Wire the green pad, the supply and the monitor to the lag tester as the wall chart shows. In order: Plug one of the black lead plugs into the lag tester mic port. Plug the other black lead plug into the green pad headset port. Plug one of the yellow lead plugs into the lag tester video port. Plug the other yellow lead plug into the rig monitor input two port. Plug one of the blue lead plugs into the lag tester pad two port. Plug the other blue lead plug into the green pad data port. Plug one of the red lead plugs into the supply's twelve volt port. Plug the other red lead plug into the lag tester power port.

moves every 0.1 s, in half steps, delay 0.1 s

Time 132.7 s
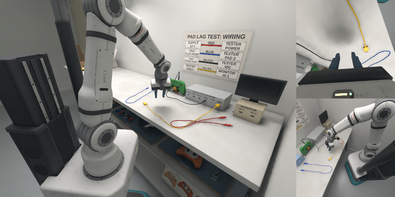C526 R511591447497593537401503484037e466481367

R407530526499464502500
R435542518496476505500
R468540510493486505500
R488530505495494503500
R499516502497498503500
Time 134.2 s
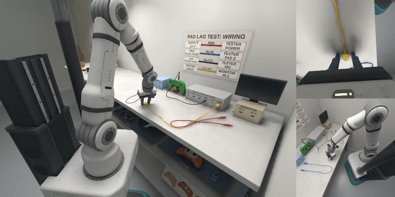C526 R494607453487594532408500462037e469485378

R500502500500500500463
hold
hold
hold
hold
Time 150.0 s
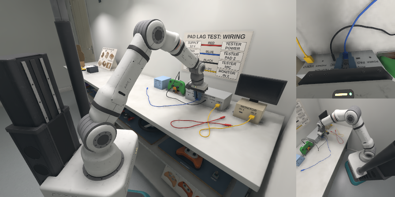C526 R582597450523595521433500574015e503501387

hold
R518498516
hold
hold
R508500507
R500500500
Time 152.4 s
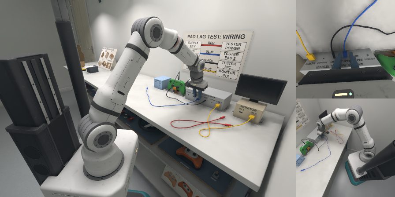C526 R577591449524594523432500573024e497496383

R381464488496486505500
R372482490493484508500
R367496492492482509500
R366498493492478509500
R365498498493476508500
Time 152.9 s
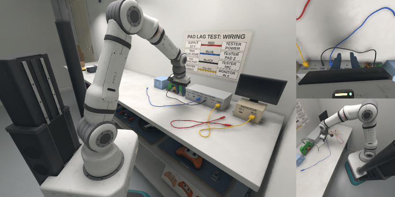C526 R544586446516597521422499562028e478486375

R369500506495474506500
R378502532496472505500
R393504564496470505500
R420506597499470502500
R442508617502472501500
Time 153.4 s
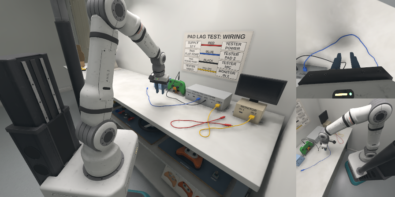C526 R515587458508598520409499541028e469484376

R459508628504476501500
R466510632506478500500
R468508633508480497500
R466508632510482498500
R466508632510484498500
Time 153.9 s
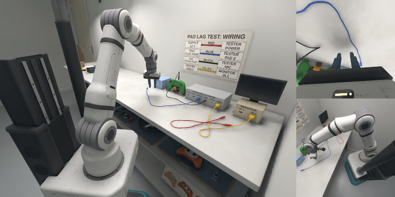C526 R506588491505596526403499523028e471493397

R468510633511484496500
R469514631514486496500
R470520624513486498500
R477532601508490499500
R483544572503494500500
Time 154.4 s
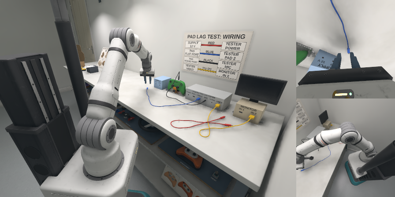C526 R498593522504594534401500511028e471508417

R492542538
R498532514500498500500
R500516503
hold
hold
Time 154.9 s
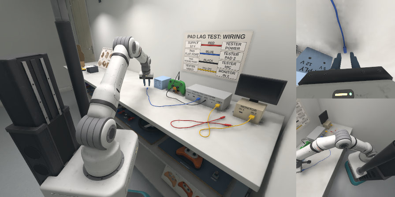C526 R496600527503594534400500510028e472514422

hold
R501518498
R503534500
R503538500
R500526500
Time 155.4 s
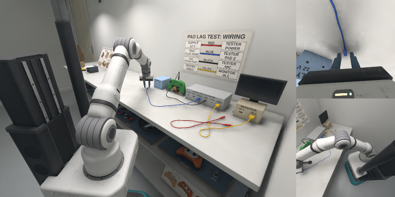C526 R497605527503594534400500510028e472516423

R498512499
R500504500
hold
R500502500499500502472
hold
hold
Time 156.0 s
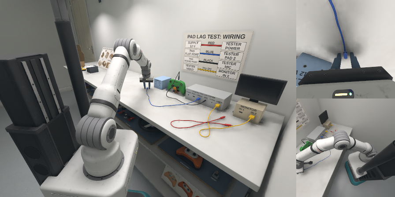C526 R497606526503594534400500510026e472516424

hold
R497502500500500500500
hold
hold
hold
R500482500
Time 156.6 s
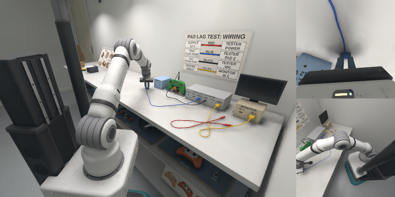C526 R497606526503594534400500510011e472516424

R503458500501496496500
R514432493501482474500
R526422485498466453500
R537428479495458441500
R548442475491456437500
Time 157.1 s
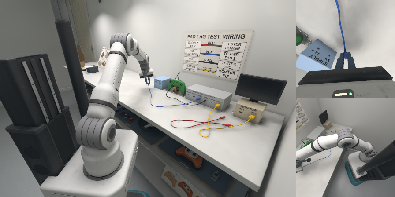C526 R502591524522591536404527489011e468508417

R550456472485456437500
R549464474481456439500
R549468474480456441500
R549470474479454442500
R548470475476454442500
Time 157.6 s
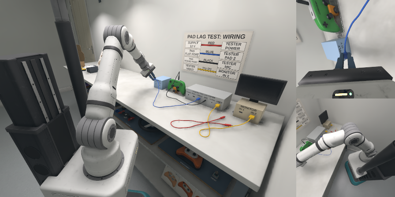C526 R514582517553576538444565449011e465502411

R548472475473454443500
R548472475473454443500
R549472474472454444500
R549470474470456446500
R550470472467456446500
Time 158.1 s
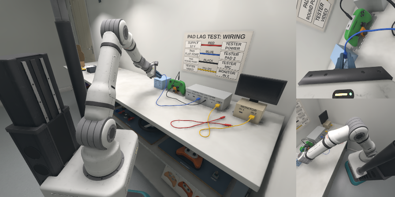C526 R527574510569555547505561421011e466497404

R553468472467456446500
R557468470466456444500
R567470471465460446500
R576476476465462449500
R573498492468468457500
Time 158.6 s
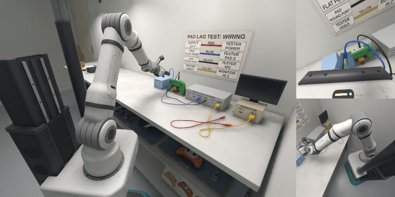C526 R543567503571537560557520420011e472493396

R564518508473476467500
R544526516484486481500
R524520512494496492500
R508510507500500497500
hold
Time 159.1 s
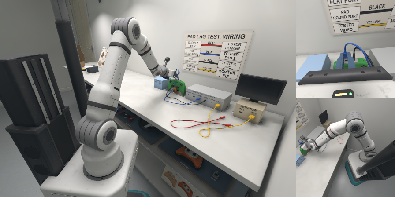C526 R553572505570534563567499426011e478498401

hold
hold
R500504500
R501510498
R501512498
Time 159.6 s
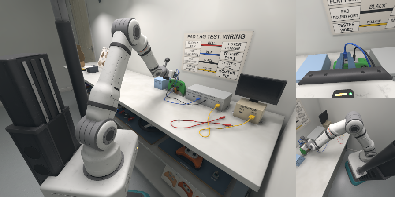C526 R553573505570533563567500426011e479498401

R500512500
R500514500
R498518499
R500522500
R500530500
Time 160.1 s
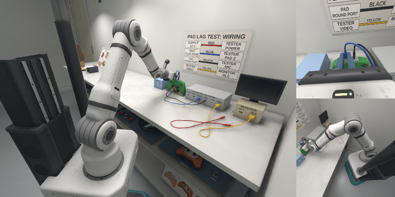C526 R553574505571531563567500426011e479499402

R500528500
hold
hold
R500508500
R500498500
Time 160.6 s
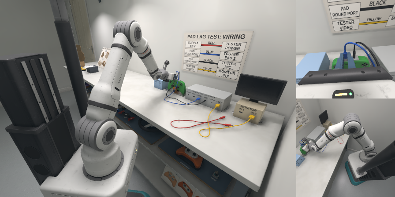C526 R553576505571531563567500426011e479499403

R500496500
hold
hold
R500494500500500500510
R500494500500500500509
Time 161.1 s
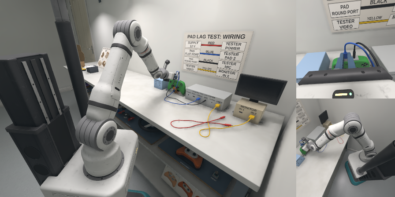C526 R553576505570534563567500426011e479499402

hold
R498498499
hold
hold
hold
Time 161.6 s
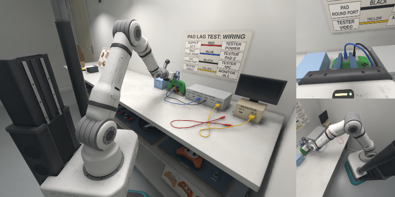C526 R553575505570534563567500426020e479499402

R500500500
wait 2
R485492487
R466486469502500501500
R443484438507506511500
R425490415509514523507
R416500402515524534500
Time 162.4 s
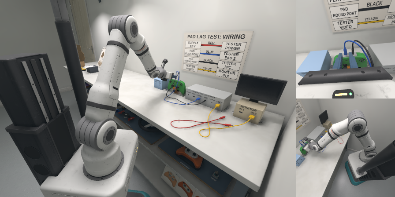C526 R545573496570536562565505424020e472491393

R417508394519532540500
R426516389522538545500
R440516388525544548500
R476518393529554546500
R512520403529560543500
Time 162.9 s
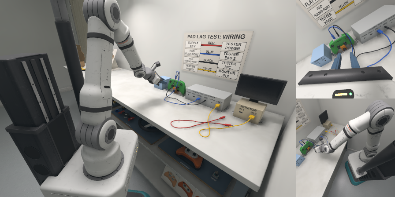C526 R527575468571551548530540413027e462483374

R545520417530564539500
R562518434531566534500
R570514446532566533500
R570514452532566530500
R569512454535566527500
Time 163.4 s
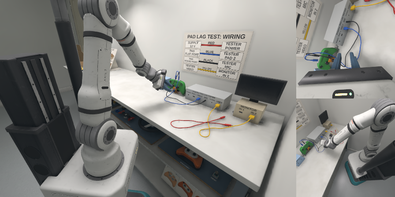C526 R540580450572565523465563431027e465483373

R567512455534566524500
R569510454534566524500
R569510454536566523500
R567512455537566521500
R567512455537566521500
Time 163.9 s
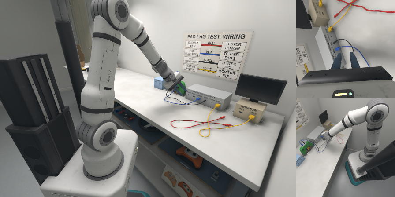C526 R558583438564576505425564487027e474485375

R569512454538566520500
R570512452537566518500
R573512452538566517500
R576512452539566515500
R578514449539566515500
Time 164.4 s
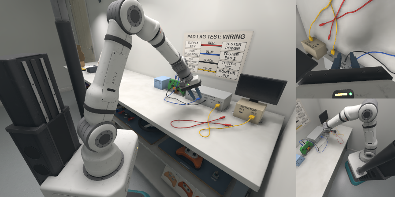C526 R576586426551586499427543553027e486489375

R581514446538566514500
R586518442538566514500
R588526441536564513500
R574538450529552512500
R552548463522540511500
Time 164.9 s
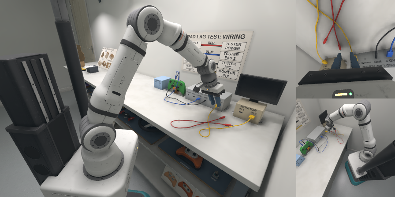C526 R598591411539592504469510594027e503496372

R527544481513524509500
R508532494506512508500
R499514502
R499504502500502500500
hold
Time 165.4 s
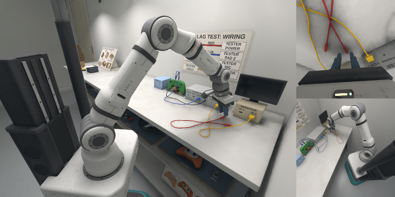C526 R603600408533594506483500599027e509500372

hold
R499502502500480500500
R497506500500462500500
R496508499500454500500
R497508500500458500500
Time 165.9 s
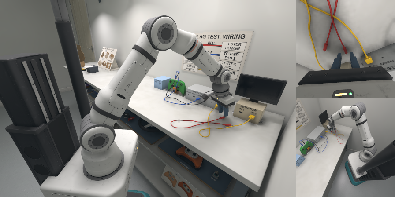C526 R603601408532594511467500595027e509500371

R497516500500472500500
R498524499
R498526499
R500524500500502500473
hold
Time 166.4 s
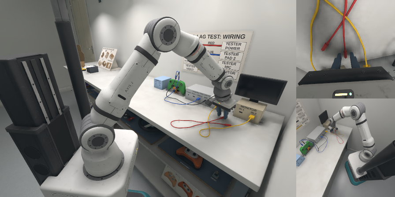C526 R603606408530594516452500588027e512501371

R500506500500500500500
hold
hold
hold
hold
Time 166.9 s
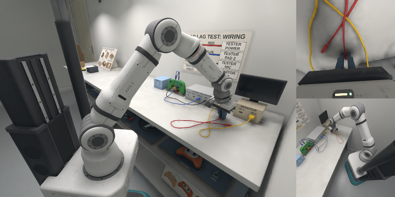C526 R603606407530594516453500588010e512501371

hold
R500484503
R496460505
R477430509503500497500
R450418515
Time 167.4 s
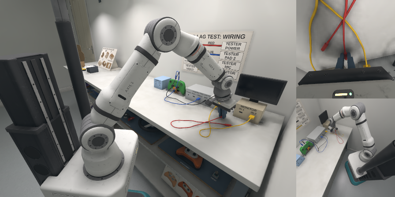C526 R602601408530594516453500588010e508498370

R418434528
R396462535499498504500
R385484539497498510500
R382492539495496512500
R381496540495496512500
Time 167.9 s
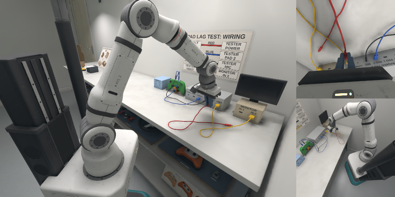C526 R578589416528595516452499588010e489488368

R382496539497496510500
R382494539495496509500
R382496539495494509500
R383496542495494506500
R384496540495492506500
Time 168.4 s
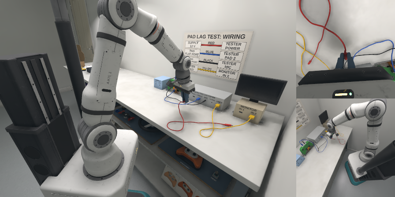C526 R548588426520597513448499585010e474483367

R384496546493492505500
R389498553495490503500
R396500566496490502500
R402504574496488502500
R412506585496490499500
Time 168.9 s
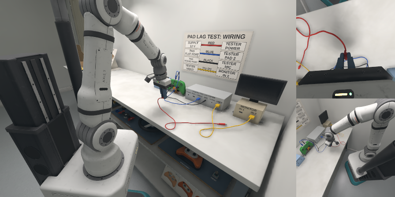C526 R519588440518598510441503581010e465482369

R418506590496490499500
R421506595498492499500
R421508595500494497500
R422508597501494496500
R422508597504494495500
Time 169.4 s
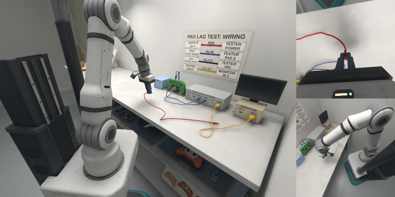C526 R497590464520598508436507576010e462486384

R424506598507496495500
R424506598507498495500
R425506599508498497500
R427506601508498497500
R430502600511498496500
